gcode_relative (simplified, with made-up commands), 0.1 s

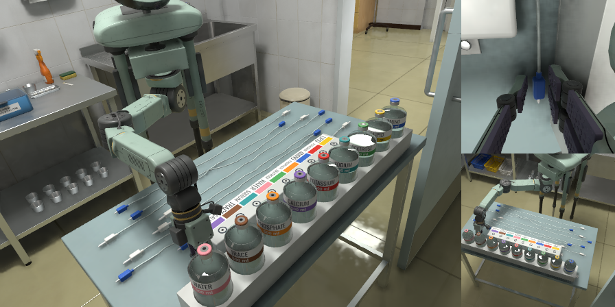R 932 -64 29, 25 3 -97, 88 42 24, 26. Base. Camera 1464 -99 666, -82 21 -53, 31 94 -12

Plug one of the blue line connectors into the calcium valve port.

G91 G1 X0.4 Y-0.1 Z-0.9 A0.0 B0.0 C0.0 S26.4
